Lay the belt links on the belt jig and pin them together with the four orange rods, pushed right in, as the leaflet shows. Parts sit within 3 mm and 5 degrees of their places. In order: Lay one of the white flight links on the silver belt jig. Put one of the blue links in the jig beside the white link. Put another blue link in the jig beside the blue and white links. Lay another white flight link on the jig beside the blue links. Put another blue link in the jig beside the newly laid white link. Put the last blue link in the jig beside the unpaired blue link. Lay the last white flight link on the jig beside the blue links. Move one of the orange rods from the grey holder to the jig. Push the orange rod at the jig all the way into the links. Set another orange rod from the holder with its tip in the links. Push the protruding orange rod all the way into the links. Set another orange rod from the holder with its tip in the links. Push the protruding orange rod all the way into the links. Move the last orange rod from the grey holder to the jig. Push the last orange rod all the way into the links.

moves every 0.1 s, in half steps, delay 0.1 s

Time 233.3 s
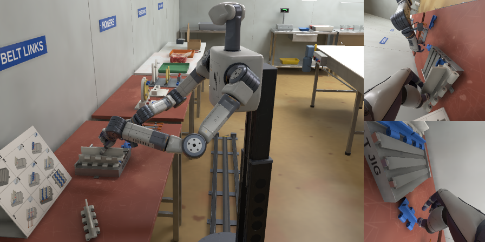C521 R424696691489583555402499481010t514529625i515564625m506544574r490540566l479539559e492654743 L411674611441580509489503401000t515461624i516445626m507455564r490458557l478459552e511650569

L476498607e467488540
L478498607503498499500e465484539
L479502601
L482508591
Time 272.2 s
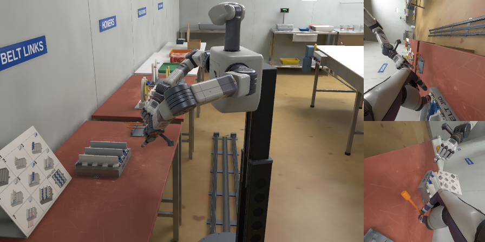C521 R449683709445584506490500401000t515537624i517552626m507543568r490541561l478540555e522612791 L460682639440575527462502408005t515467625i515439625m506457574r490460566l479461559e502595543

R518496386 L600500451501518503500
R518498386499500497500 L597502452501518503500
R518500386 L594504455499518502500
R516500390t502506499 L582516460499516502500e565512458
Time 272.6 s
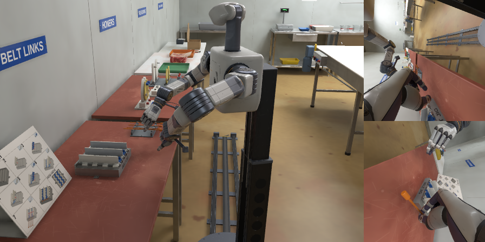C521 R452682688446584506489500401000t515537624i517552626m507543568r490541561l478540555e520634782 L479682630441574534451501413005t515467625i515439625m506457574r490460566l479461559e513596533

R518500391 L564534469499512502500e557536470
R520500387501500498500 L546554478499508502500
R519500389 L522568486
R517500388 L507570495
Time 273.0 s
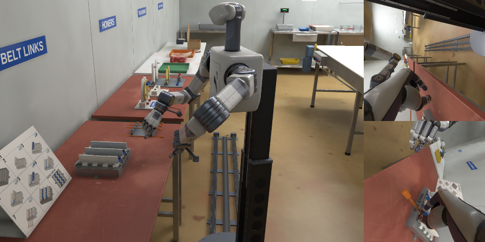C521 R455682664447584506489500401000t516538625i517553626m507543568r490541561l478540555e514655762 L491690624443573538445500417005t515467625i515439625m506457574r490460566l479461559e525602526

R517500388498500499500 L501552498
R518500391 L500528500
R520502392
R517510402501500498500
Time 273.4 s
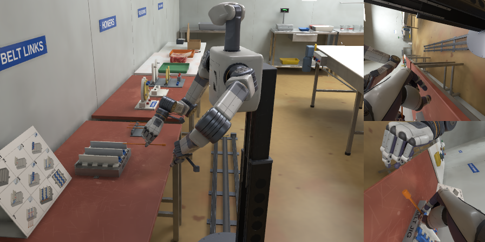C521 R459682640447585506489500401000t516538625i517553626m507543568r490541561l478540555e509666738 L492699623443573538445500417005t515467625i515439625m506457574r490460566l479461559e528612527

R515528420 L500500500
R508550444
R505568471
R504570488
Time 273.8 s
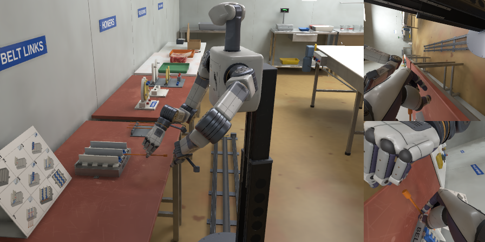C521 R461692624448585507489501401000t516538625i517553626m507543568r490541561l478540555e510671721 L491700623443573538445500417005t515467625i515439625m506457574r490460566l479461559e527612527

R502552496
R500530500
hold
L500500500
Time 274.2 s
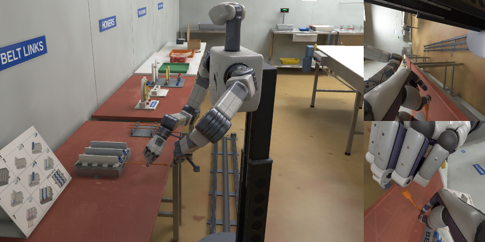C521 R461700624448585506489501401000t516538625i517553626m507543568r490541561l478540555e512672721 L492699623443573538445500417005t515467625i515439625m506457574r490460566l479461559e527612527

hold
hold
R495500502498504499500
R487500503498506499500
R484500501500506500500
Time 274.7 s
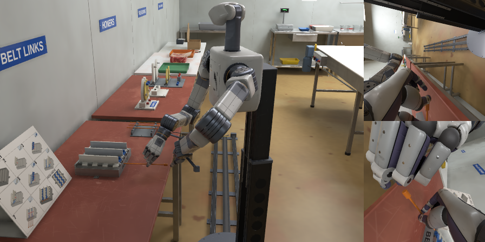C521 R460700624449585506487500401000t516538625i517553626m507543568r490541561l478540555e512672721 L492699623443573538445500417005t515467625i515439625m506457574r490460566l479461559e527612527

R484498501
R484498501
R486500502
hold
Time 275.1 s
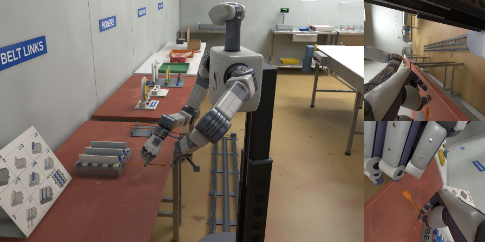C521 R457700625448585508485500401000t516538625i517553626m507543568r490541561l478540555e511671721 L492699623443573538445500417005t515467625i515439625m506457574r490460566l479461559e527612527

hold
hold
R500500500 L490500502
L478500505
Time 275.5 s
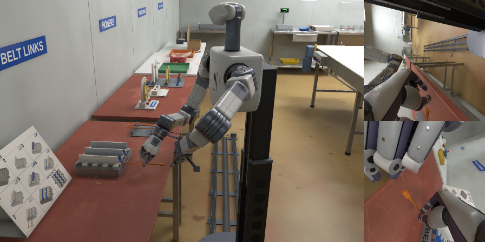C521 R457700625448585508485500401000t516538625i517553626m507543568r490541561l478540555e511671721 L491699623443573538445500417005t515467625i515439625m506457574r490460566l479461559e527612527

Rt500505498 L471500506
L469502505
L471500504500502500500
R497500501 L475500501
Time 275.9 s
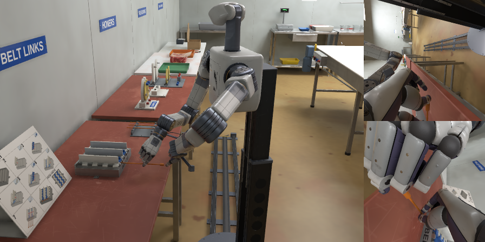C521 R456700625448585508485500401000t516538624i517553626m507543568r490541561l478540555e511671721 L485700625443573538444500417005t515467625i515439625m506457574r490460566l479461559e523612529

R491500500 L479500501
R487500500 L479500501t499502500
R482498500 L479500501
R479498503t501504499i500498499 L477500502t497504500
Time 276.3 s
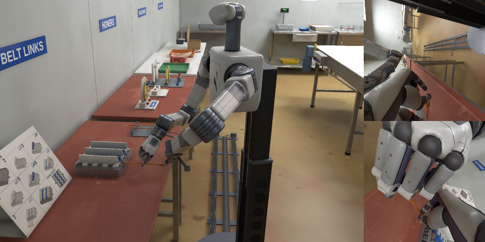C521 R455700625448585508485500401000t515537625i517552626m507543568r490541561l478540555e510671721 L482699625444573539444500417002t517464624i515439625m506457574r490460566l479461559e522613530

R474500503t500502500i500499500 L472500502t496505501
R470498501500502500500t500499500i500501500 L468500502t496506501
R468492502t500497500i500504501 L463500502
R466484506t500495499i500506500 L461500503t496507501
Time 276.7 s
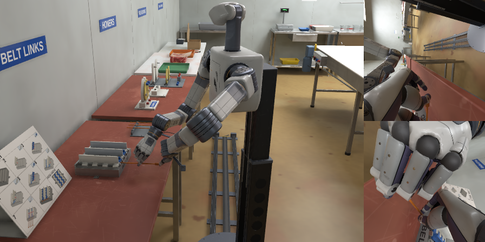C521 R448699625449585508485500401000t516535625i517552626m507543568r490541561l478540555e506669720 L476699626444573539444500417002t516464623i515439625m506457574r490460566l479461559e519613532

R463474522t500492499i498518500m500500503r500500502l500500502 L454502504t496507502
R465472539i497515501m500500504 L451502505t499502501
R474476563t499499500i498509499m500500505 L440500504t501498500
R485486584500498500500i500499498m500500502r500500502l500500502 L432500507t502496499
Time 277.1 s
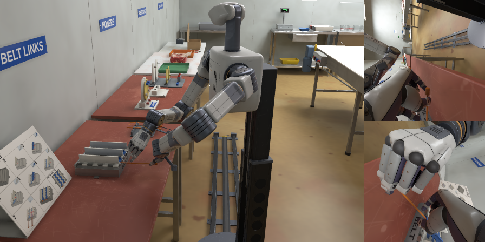C521 R441694633448585508485500401012t515528624i515566627m507543572r490541563l478540557e502666726 L465700626444573539444500417008t513470625i515439625m506457574r490460566l479461559e514615536

R495494600499498502500m499500502r500500502 L428500507
R501502607i500498499r500500502 L429500508
R502504613502498501500t500501500l501500501 L428500507
R504504614502498501500m500500501r500499501 L428500507
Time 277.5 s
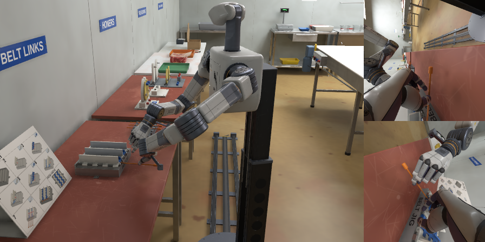C521 R442693656447585507486500401008t515530624i515563625m506543574r490541565l478540559e506661748 L449700628444573539444500417005t515467624i515439625m506457574r490460566l479461559e507617543

R502504613r500499501 L432500507
R502504613 L439500506
R502504613500498500500 L452500503
R502504613 L470500503
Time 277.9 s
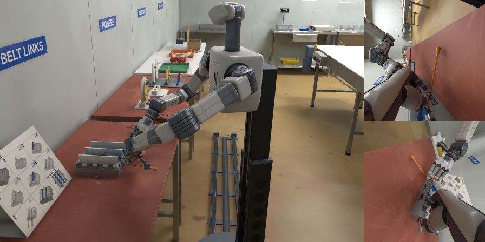C521 R443694677447584507487500401007t515531624i515563625m506543574r490540566l479540559e512652764 L437699629444573538444500417005t515467624i515439625m506457574r490460566l479461559e503619549

R503504611499498502500 L486502502t500500501
R501504612
R500506614502500501500
R500506614502500501500 L498504504
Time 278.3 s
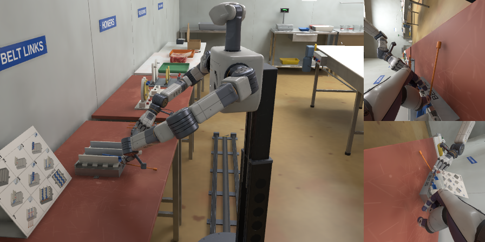C521 R444694704446584506488500401007t515531624i515563625m506543574r490540566l479540559e519627786 L435699629443573538444500417004t515467625i515439625m506457574r490460566l479461559e501619551

R502506606500498500500
R502504599500498500500
R498502577 Lt500501500
R498502555
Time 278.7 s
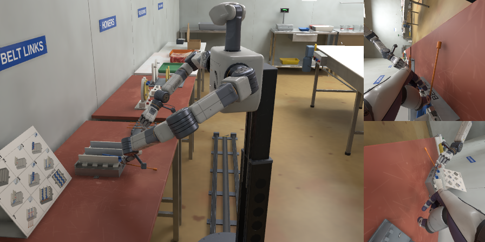C521 R445695723445583506489500401007t515531624i515563625m506543574r490540566l479540559e520610791 L435699629443573538444500417004t515467625i515439625m506457574r490460566l479461559e501619551

R498504535
R500504531 Lt499501500
R500502531
R498502535
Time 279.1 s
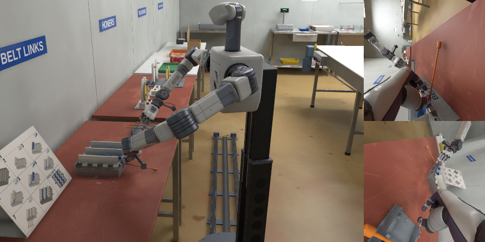C521 R445695731445583507488500401007t515531624i515563625m506543574r490540566l479540559e520603793 L435699629443573538444500417005t515467624i515439625m506457574r490460566l479461559e501619551

R499504533499498502500
R499502529
R500502522
R498500517
